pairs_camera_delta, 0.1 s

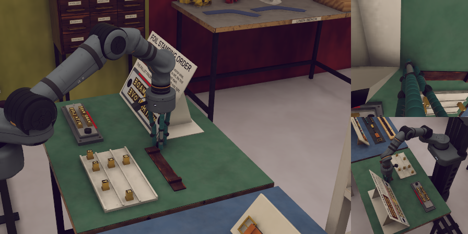R -54 89 1645, -3 89 46, 94 18 -29, 25. Base. Camera 853, 2 -88 -47

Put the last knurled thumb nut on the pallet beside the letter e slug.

position x=-2 y=-7 z=-4 rotation rx=+0.0 ry=-0.4 rz=-0.2 grip=-10 | base forward=+0 left=+0 turn_left=+0.0
